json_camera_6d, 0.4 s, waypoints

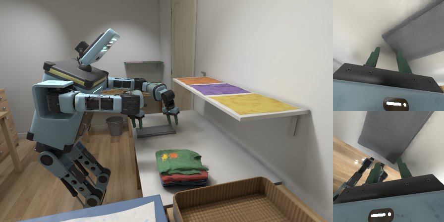R -198 107 1298, 8 91 41, 85 15 -51, 47. L 48 84 1356, 19 89 43, -84 -8 54, 47. Base. Camera 598, -1 -95 -33
{"right": {"position": [-0.198, 0.107, 1.298], "rotation": [0.523, -0.385, 0.760, 0.849, 0.153, -0.506], "gripper": 0.047}, "left": {"position": [0.048, 0.084, 1.356], "rotation": [-0.515, 0.457, -0.725, -0.837, -0.085, 0.541], "gripper": 0.047}, "base": [0.000, 0.000, 0.000]}

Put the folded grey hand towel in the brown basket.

{"right": {"position": [-0.184, 0.118, 1.290], "rotation": [0.832, -0.316, 0.456, 0.548, 0.339, -0.765], "gripper": 0.047}, "left": {"position": [0.041, 0.097, 1.342], "rotation": [-0.802, 0.473, -0.364, -0.535, -0.299, 0.790], "gripper": 0.047}, "base": [0.000, 0.000, 0.000]}
